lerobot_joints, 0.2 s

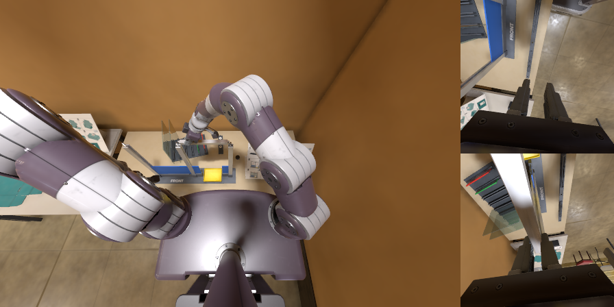R joints -39 41 8 92 -127 -29 84, 404 204 1215, 0 50 -87, -100 0 0, 17. L joints 54 -5 38 138 64 -6 -28, 172 384 1191, 3 22 -98, -100 -1 -4, 28. Torso joints 976. Base. Head 0 62. Camera 6 2 1833, 47 0 -88, 0 -100 0
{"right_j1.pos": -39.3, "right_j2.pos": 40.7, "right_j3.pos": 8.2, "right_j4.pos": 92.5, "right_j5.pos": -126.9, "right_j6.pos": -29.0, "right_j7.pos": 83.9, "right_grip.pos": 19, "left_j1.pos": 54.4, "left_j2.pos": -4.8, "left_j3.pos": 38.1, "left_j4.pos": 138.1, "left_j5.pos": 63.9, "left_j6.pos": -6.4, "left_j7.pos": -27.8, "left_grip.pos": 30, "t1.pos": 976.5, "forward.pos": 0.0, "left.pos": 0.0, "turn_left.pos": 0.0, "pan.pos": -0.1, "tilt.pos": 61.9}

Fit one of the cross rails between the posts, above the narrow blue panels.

{"right_j1.pos": -39.6, "right_j2.pos": 40.4, "right_j3.pos": 8.9, "right_j4.pos": 93.1, "right_j5.pos": -125.6, "right_j6.pos": -28.3, "right_j7.pos": 82.6, "right_grip.pos": 0, "left_j1.pos": 54.4, "left_j2.pos": -4.8, "left_j3.pos": 38.1, "left_j4.pos": 138.1, "left_j5.pos": 63.9, "left_j6.pos": -6.5, "left_j7.pos": -27.8, "left_grip.pos": 30, "t1.pos": 976.5, "forward.pos": 0.0, "left.pos": 0.0, "turn_left.pos": 0.0, "pan.pos": 0.0, "tilt.pos": 61.8}
